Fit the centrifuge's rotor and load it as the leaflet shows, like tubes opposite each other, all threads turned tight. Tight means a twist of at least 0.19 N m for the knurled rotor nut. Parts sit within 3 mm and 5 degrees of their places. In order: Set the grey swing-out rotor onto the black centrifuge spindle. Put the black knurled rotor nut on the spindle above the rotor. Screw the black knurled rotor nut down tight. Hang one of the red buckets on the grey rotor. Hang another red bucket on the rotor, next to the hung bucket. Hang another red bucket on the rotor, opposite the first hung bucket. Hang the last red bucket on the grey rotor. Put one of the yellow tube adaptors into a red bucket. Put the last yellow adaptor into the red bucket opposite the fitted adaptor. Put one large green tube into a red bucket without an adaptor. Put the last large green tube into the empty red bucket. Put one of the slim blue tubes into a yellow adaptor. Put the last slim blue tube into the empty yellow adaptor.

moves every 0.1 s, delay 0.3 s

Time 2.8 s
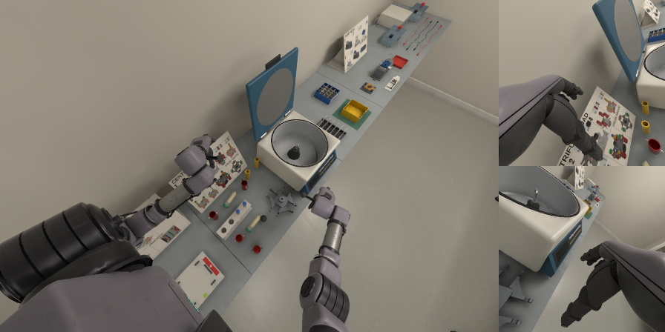C564 R587722309500600500568500573096t515488623i526605624m505606625r484606622l460602603e546636222 L462664343509599512513511401096t515512623i526395624m505394625r484394622l460398603e404647259

hold
B501498501
B503494503
B507488506
B510482509
B513476512
B517470516
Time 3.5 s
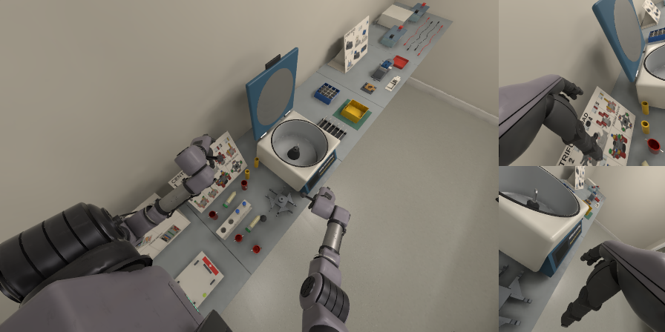C564 R587722309500600500568500573096t515488623i526605624m505606625r484606622l460602603e546636222 L462664343509599512513511401096t515512623i526395624m505394625r484394622l460398603e404647260

B520465519
B523460521
B525455523
B527452524
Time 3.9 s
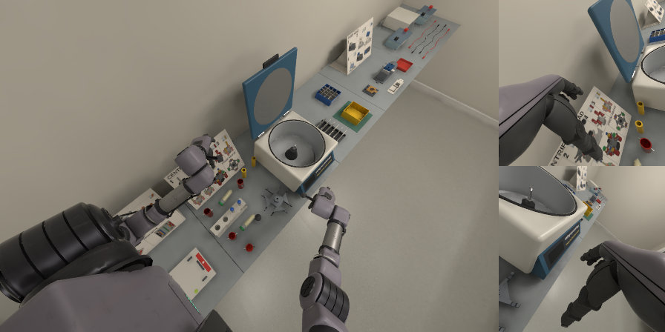C564 R586722311500600500568500574096t515488623i526605624m505606625r484606622l460602603e545635223 L461664343509599512514510402096t515512623i526395624m505394625r484394622l460398603e403646260

B530449526
B533444529
B533443530
B535440532
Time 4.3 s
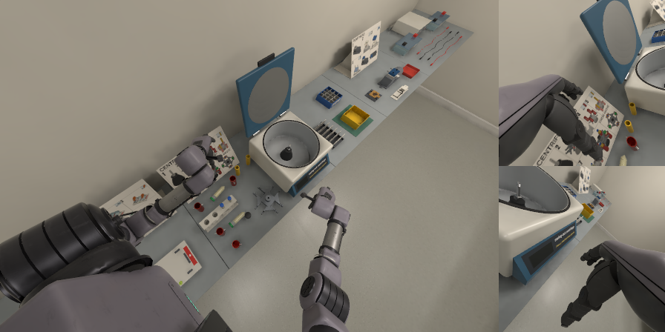C564 R590719314500600500567500574096t515488623i526605624m505606625r484606622l460602603e552633226 L464661345509599512515511402096t515512623i526395624m505394625r484394622l460398603e408644261

B536438533
B536438532
B537436533
B538436533
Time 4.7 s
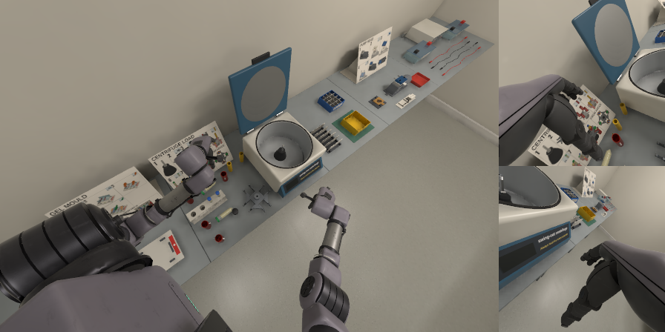C564 R593720316500600500566500575096t515488623i526605624m505606625r484606622l460602603e555634228 L467662347509599512516511402096t515512623i526395624m505394625r484394622l460398603e411645262

B537436534
B535439532
B534441531
B534442530
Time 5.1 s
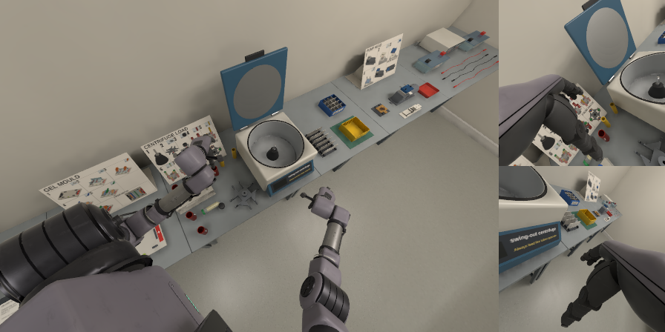C564 R593719310500600500566500575096t515488623i526605624m505606625r484606622l460602603e555633222 L467661340509599512516511402096t515512623i526395624m505394625r484394622l460398603e411644255

B532445529
B530449527
B528453525
B525457522
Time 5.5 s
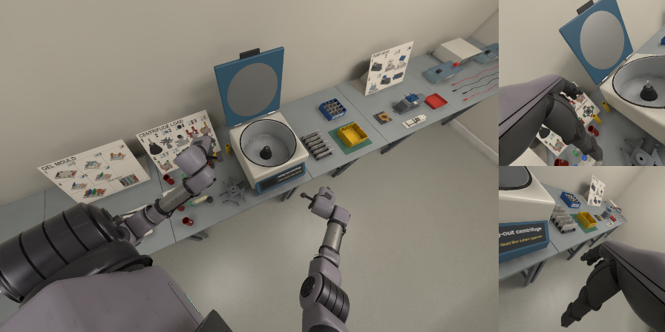C564 R587719309500600500567500575096t515488623i526605624m505606625r484606622l460602603e549633221 L462661340509599512515511402096t515512623i526395624m505394625r484394622l460398603e406644255

B521461520
B518467517
B516472514
B513478512
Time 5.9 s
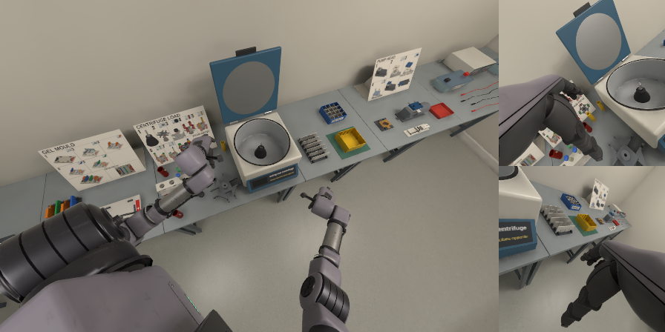C564 R587720311500600500568500574096t515488623i526605624m505606625r484606622l460602603e547634224 L461662344509599512514511402096t515512623i526395624m505394625r484394622l460398603e404645260

B509483509
B506489506
hold
hold
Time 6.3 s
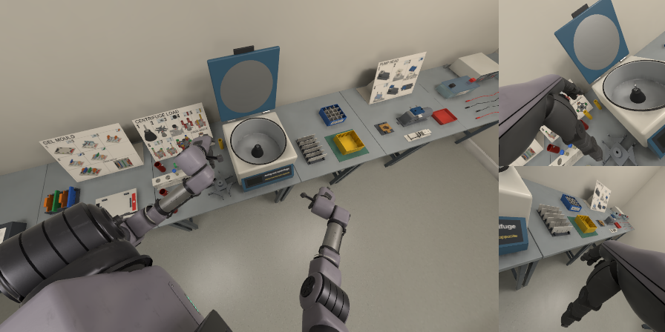C564 R589720316500600500568500574096t515488623i526605624m505606625r484606622l460602603e548633229 L463661349509599512514511402096t515512623i526395624m505394625r484394622l460398603e405644266

hold
hold
hold
hold
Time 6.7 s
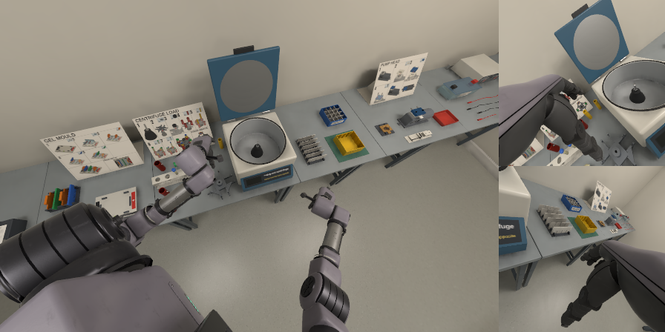C564 R582719310500600500567500574096t515488623i526605624m505606625r484606622l460602603e543632223 L457661343509599512514511402096t515512623i526395624m505394625r484394622l460398603e400644259

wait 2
Lr501516501l501505502
Lr504544492l506528506
Lr505561465l512557490
Lr503546448l511557461
Ll506531454
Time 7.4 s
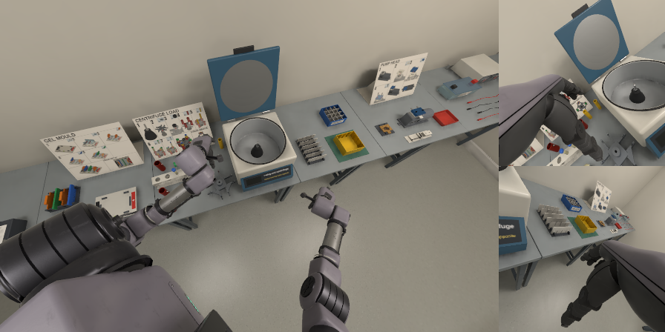C564 R582719310500600500567500574096t515488623i526605624m505606625r484606622l460602603e543632223 L457661343509599512514511402096t515512623i526395624m505394625r484398622l461399604e400643259

Lr500503481l501507471
Lr500501493l499498489
Lt500499500i500501500m500501500r500500496l500500495
R507500494501501498500 L500503500499503502500t500496501i500504501m500504500
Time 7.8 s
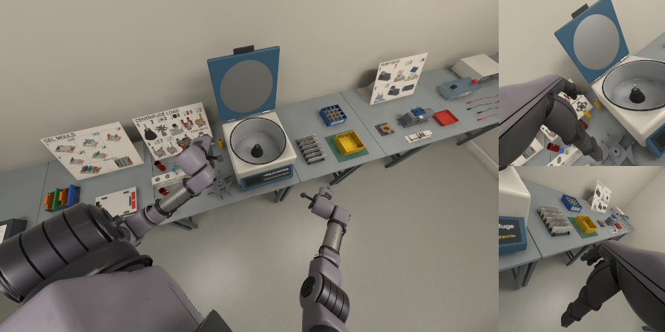C564 R582719310500600500567500574096t515488623i526605624m505606625r484606622l460602603e543632223 L457661343509599512514511402096t515512623i526395624m505394625r489460572l473463567e400643259

R516500487501503495500 L499507500499507505500t500493501i499507501m500508500l500500499
R525499477502505491500 L498512499499511508500t500491501i499509501m500510500
R532495469504506487500 L498514500498514510500t500490500i499510500m500511500
R534492462504506485500 L498515500499515510500t500489500i499510500m500511500
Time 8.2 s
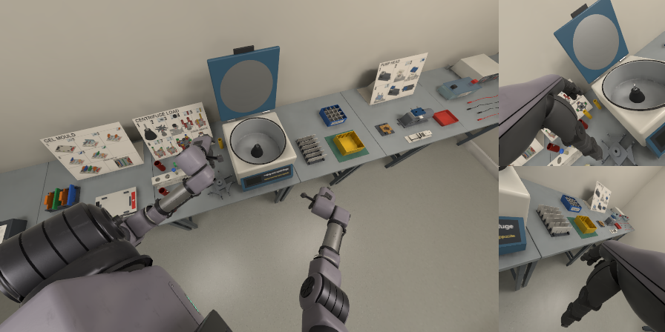C564 R584719309502600501568498573096t515488623i526605624m505606625r484606622l460602603e542635220 L457661343508599511511510401096t515510624i526398625m505396625r489460567l473463560e400643259

R533488460504506485500 L498515500500516511500t500489500i499510500m500511500
R528483460504505485500 L498516499500515511500t500493500i499510500m500511500
R525479458504505484500 L499516498501515511500t500494500i500503500m500505500
R520475460504504484500 L498516498501515510500t500495500i500503500m500504500
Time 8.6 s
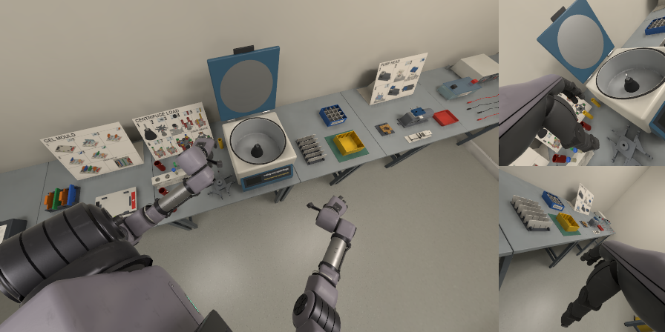C564 R598716295521598505572481567096t515488623i526605624m505606625r484606622l460602603e537644205 L455667343495599509489508401071t515496624i524411626m505411625r489460567l473462560e398643258

R517471460504503484500 L498516499502516510500t499500500i500500499m500501500
R511468462503502485500 L498515499503515510500t500494500i500504500m500504500r500499499l500500499
R508464463503501484500 L498515498504515510500t500499500i500501500m500501500r500500499
R504461465504501484500 L498516498504515510500t500497500i500502500m500502500
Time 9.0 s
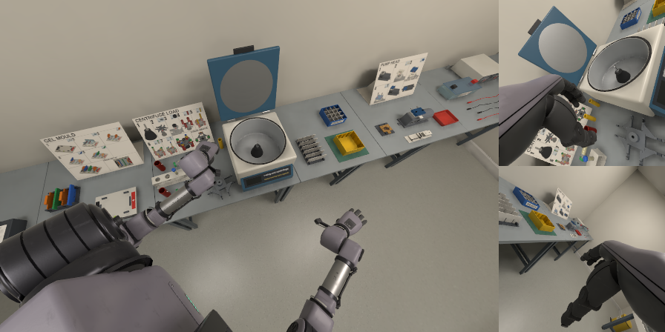C564 R609706278542590509570461560096t515488623i526605624m505606625r484606622l460602603e531650188 L454674342482598512466505406056t515489624i524417626m505419625r489460567l473462560e399643255

R500460468504500486500 L497516498504515510500t500501500m500499500
R497458470503499486500 L497516498505516509500l500500501
R494456471503499486500 L498516497506516508500
R490456473504499486500 L497516497506515508500i500499500
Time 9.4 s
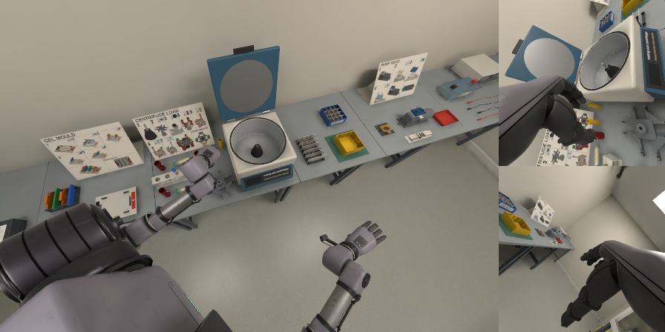C564 R613690263562578513560443556096t515488623i526605624m505606625r484606622l460602603e524651171 L453681342471593523444503417051t515487624i523420625m505421625r489460566l473462559e399644250

R488456474504498487500 L497515498506514508500
R487456474503497486500 L497512499506513507500t500499500
R487458474502497485500 L498509498504509504500
R485458474501496484500 L499505499502505502500
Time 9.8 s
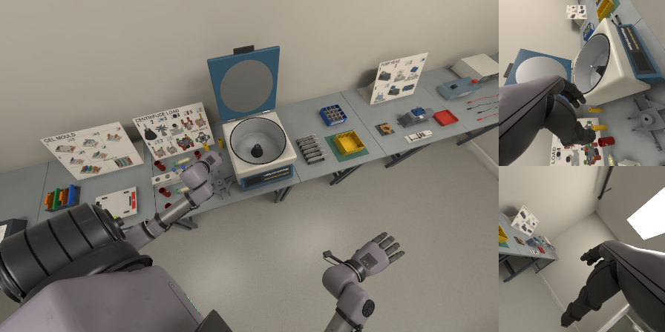C564 R610670251575563519546429554096t515488623i526605624m505606625r484606622l460602603e518650156 L451687342466586538427501432052t515487624i523420625m505420625r489460566l473462560e397643246

R484458473501495484500 L500502500501502501500
R483459475500494484500
R481460478500493484500
R482467483499493487500
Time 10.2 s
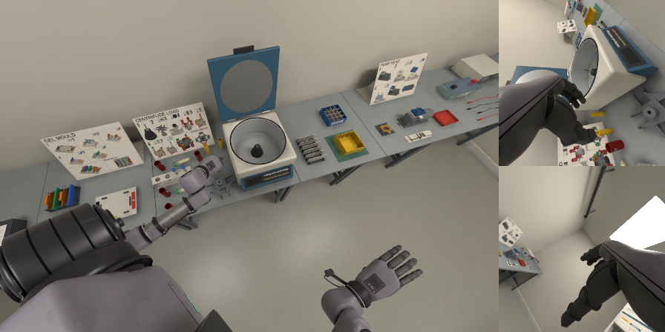C564 R604651239586545525526420554096t515488623i526605624m505606625r484606622l460602603e513644140 L451691341466582546419500441052t515487624i524420625m505420625r489460566l473462560e396642244

R487476489499495491500
R493485495500497494500
hold
hold
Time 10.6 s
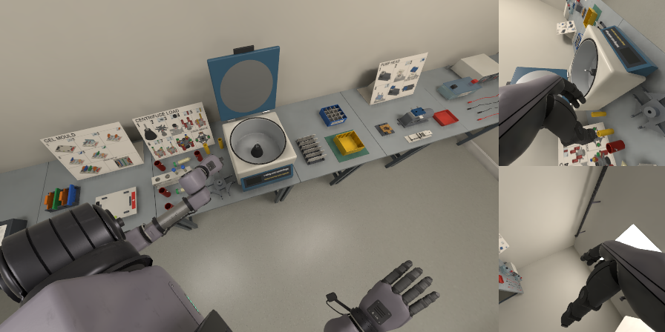C564 R596635231590527534504417556096t515488623i526605624m505606625r484606622l460602603e511637128 L451691341466582546419500441052t515487624i524420625m505420625r489460566l473462560e396642244

R501500500
hold
R500503500e501502499 L500502500
R500508500e501507499 L500508500e499507500
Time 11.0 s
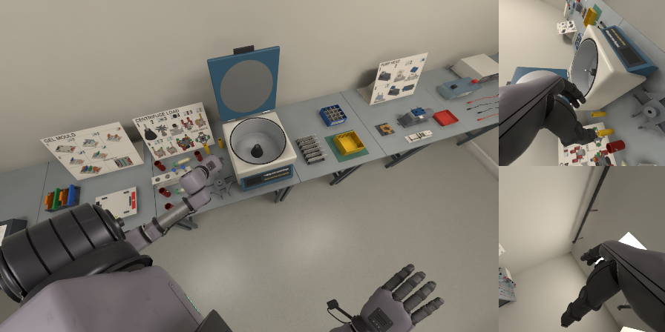C564 R595632231590524536500417556096t515488623i526605624m505606625r484606622l460602603e509637128 L451691341466582546419500441052t515487624i524420625m505420625r489460566l473462560e396642244

R500514500e501514499 L500514499e499514500
R500520500e499519500 L500520499e500519499
R500525500e494523504 L500525500e501522499
R500526500e492524506 L500526501e501522500
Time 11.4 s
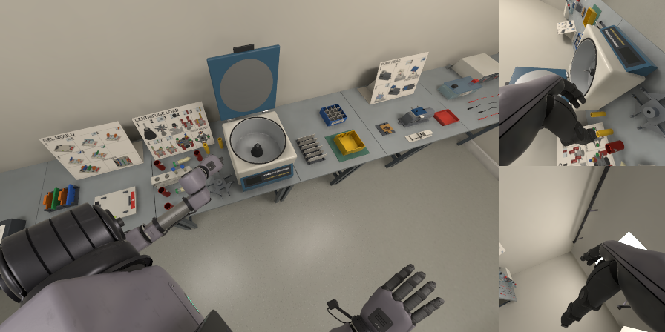C564 R595633232591524535501417556096t515488623i526605624m505606625r484606622l460602603e508638130 L452692345467582547418500442052t515487624i524420625m505420625r489460566l473462560e396643248

R500524500e494522504 L500524500e500521500
R500523500e497521502 L500522499e500521499
R500521500e499521500 L500521500e499520500
R500519500e502520498 L500519500e499520501
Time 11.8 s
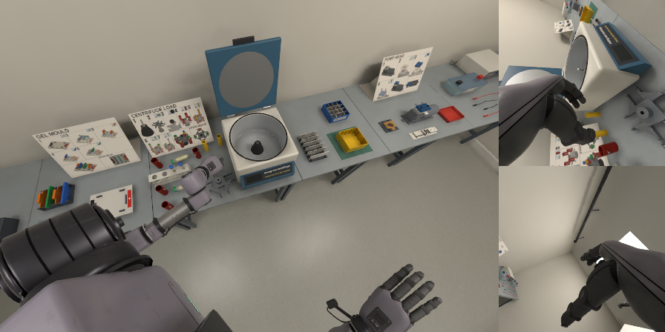C564 R599637227591524535501417556096t515488623i526605624m505606625r484606622l460602603e509642128 L456696340467582547418500442052t515487624i524420625m505420625r489460566l473462560e401646243

R500520500e502520498 L500519500e499521500
R500522500e499521500 L500521500e500521500
R499522500e500521500 L499522500e500521500
R499520500e501520499 L500521500e500521500
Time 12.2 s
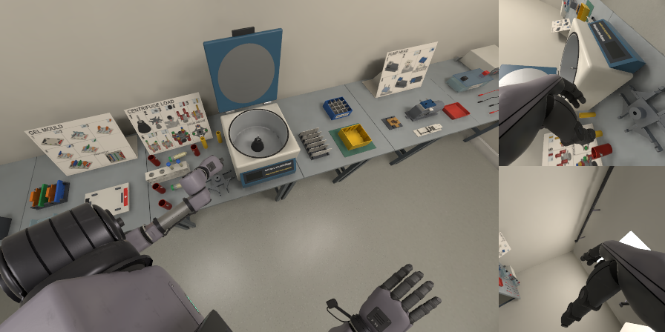C564 R598637229590524535500417556096t515488623i526605624m505606625r484606622l460602603e509641129 L453695341466582547419500442052t515487624i524420625m505420625r489460566l473462560e399645243

R500521499e500521500 L500521500e500521500
R500521500e501521499 L500521500e500521500
R500520500e503520498 L500519500e499521500
R500516500e509518494 L500516500e498520501
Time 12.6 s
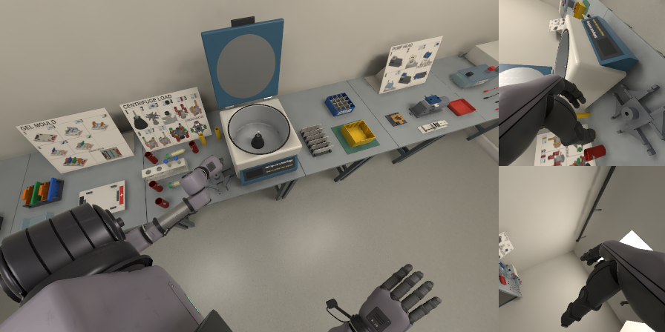C565 R601639227590524535500417556096t515488623i526605624m505606625r484606622l460602603e512642127 L457697339466582546419500442052t515487624i524420625m505420625r489460566l473462560e402646241

R500511500e510514493 L500511500e498515501
hold
hold
hold
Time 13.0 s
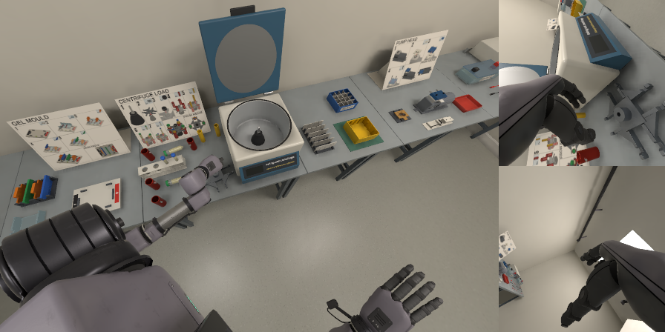C564 R598635233591524535501417556096t515488623i526605624m505606625r484606622l460602603e510639132 L455694346466582547419500442052t515487624i524420625m505420625r489460566l473462560e400644249

hold
hold
L501509500
L502518500
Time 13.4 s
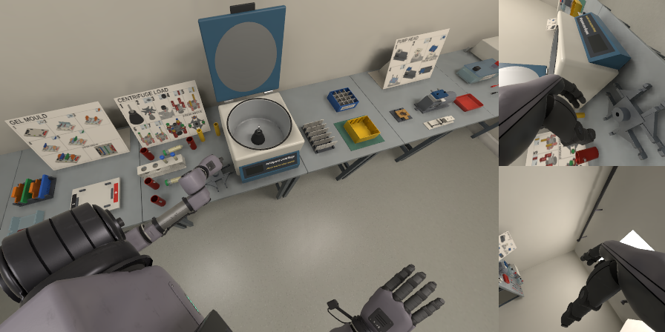C565 R596635229590524535501417556096t515488623i526605624m505606625r484606622l460602603e510640127 L452694342466582547419500442052t515487624i524420625m505420625r489460566l473462560e397645245

L504527499
L504531498
L504527499500500499500
L503519499
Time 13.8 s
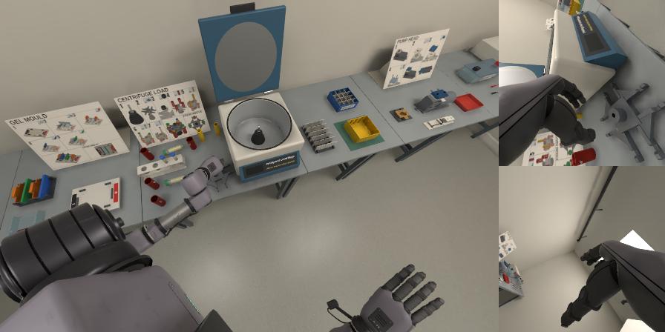C565 R596635230591524535501417556096t515488623i526605624m505606625r484606622l460602603e510641128 L453700342466582547419500442052t515487624i524420625m505420625r489460566l473462560e401647244

L501510500
hold
hold
L500500500
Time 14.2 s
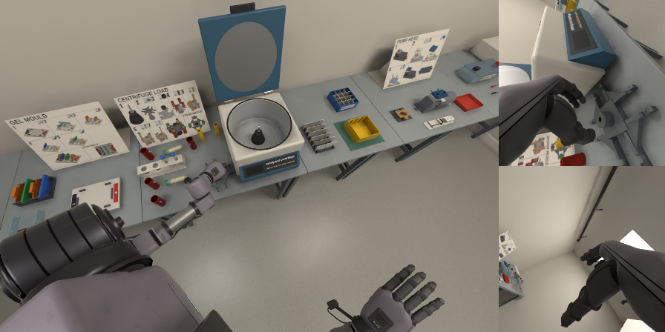C565 R596635230591524535501417556096t515488623i526605624m505606625r484606622l460602603e510641128 L455709341467582547419500442052t515487624i524420625m505420625r489460566l473462560e404648243

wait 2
L498508503
L496517505
L495524507
L495527507t500498500i500502500m500502500
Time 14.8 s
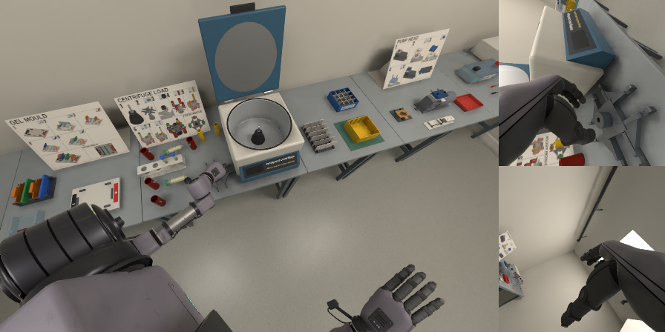C565 R596635229591524535501417556096t515488623i526605624m505606625r484606622l460602603e510641128 L454710342467582546419500442052t515487624i524420625m505420625r489460566l473462560e405648243

L496524507500501501500t500497500
L496518505t500490499i500505500m500505499r500499499l500500498
L498510503t500499500i500501500m500501500r500500501l500500499
Lr500500501
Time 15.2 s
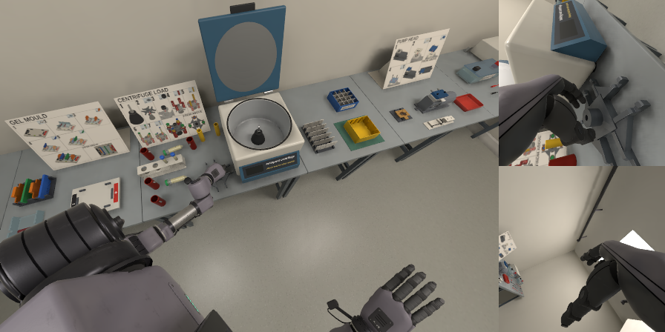C565 R596635230591524535501417556096t515488623i526605624m505606625r484606622l460602603e510641128 L452721345467582547418500442049t515485624i523421625m505421625r489460566l473462560e407650247

Li500499500l500500501
Lt500499500i500502500m500502500
Lt500495500i500505500m500505500
Lm500505500
Lt500496500i500505500m500505500
